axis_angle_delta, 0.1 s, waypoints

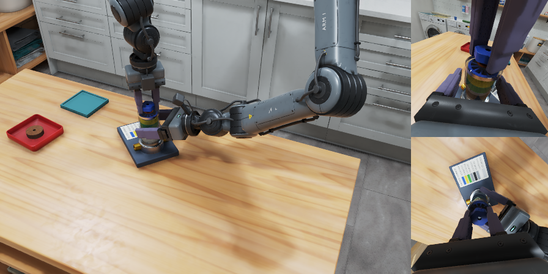R 369 4 163, 0 0 -100, -95 31 0, 35. L 373 -1 100, 55 -79 -26, -82 -57 0, 77. Base. Camera 802 849 809, -47 -63 -63, -81 59 1

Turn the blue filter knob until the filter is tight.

right position: 0.0 0.0 0.0; rotation: 0.23 0.01 -0.97 0.4; gripper: 7.0
left position: 0.0 0.0 0.0; gripper: 9.0
base: 0.0 0.0 0.0
